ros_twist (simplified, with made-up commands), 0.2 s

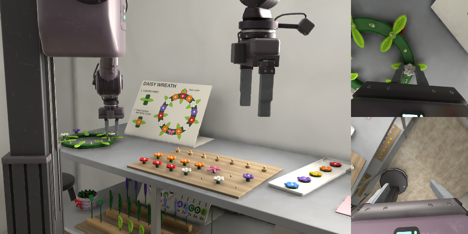R 393 -327 331, 0 0 -100, 0 -100 0, 110. L 39 692 41, 1 0 -100, 100 -7 1, 31. Base. Camera 185 -999 434, 9 98 -18, 100 -9 1

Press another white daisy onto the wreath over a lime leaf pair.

right_twist: {linear: {x: 0.000, y: 0.000, z: 0.000}, angular: {x: 0.00, y: 0.00, z: 0.00}}
right_gripper: {position: 0.110}
left_twist: {linear: {x: 0.001, y: -0.001, z: -0.014}, angular: {x: 0.00, y: 0.00, z: 0.00}}
left_gripper: {position: 0.026}
cmd_vel: {linear: {x: 0.000, y: 0.000}, angular: {z: 0.00}}
